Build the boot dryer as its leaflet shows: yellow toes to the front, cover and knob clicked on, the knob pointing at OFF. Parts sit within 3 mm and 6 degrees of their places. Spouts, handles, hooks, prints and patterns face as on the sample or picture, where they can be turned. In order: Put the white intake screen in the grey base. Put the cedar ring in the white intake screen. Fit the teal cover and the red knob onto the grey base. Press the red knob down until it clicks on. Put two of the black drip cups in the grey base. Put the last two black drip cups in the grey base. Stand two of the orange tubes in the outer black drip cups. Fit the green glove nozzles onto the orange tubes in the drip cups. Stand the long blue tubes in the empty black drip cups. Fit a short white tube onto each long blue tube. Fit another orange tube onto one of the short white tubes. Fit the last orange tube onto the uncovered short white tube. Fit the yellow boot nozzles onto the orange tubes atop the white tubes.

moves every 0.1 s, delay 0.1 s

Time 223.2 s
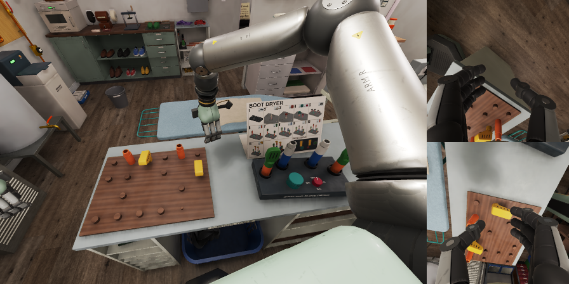C546 R492617375499600500543501410046t500468645i523530646m500531647r477531646e547516334 L328641314499600500430499571046t500532645i523470646m500469646r477470646e360544252

B518549537
B520555542
B522558545
B522559546
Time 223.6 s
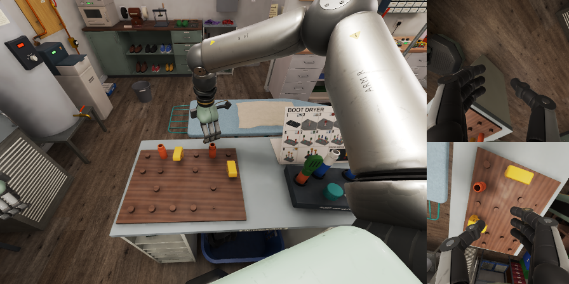C546 R493617375500600500543500410046t500468645i523530646m500531647r477531646e553516334 L330643314500600500429500571046t500532645i523470646m500469646r477470646e366544252

B521557546
B520554543
B519549539
B516542533
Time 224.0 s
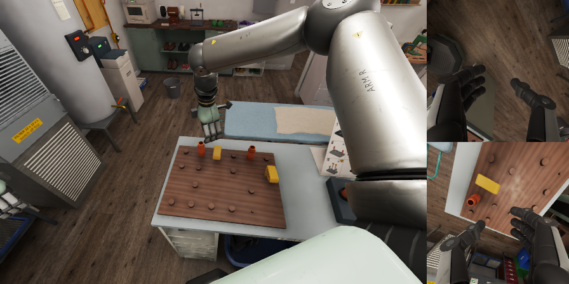C546 R494617375500600500543500410046t500468645i523530646m500531647r477531646e553515334 L330643314500600500429500571046t500532645i523470646m500469646r477470646e365544252

B512532526
B509522518
B505510509
hold
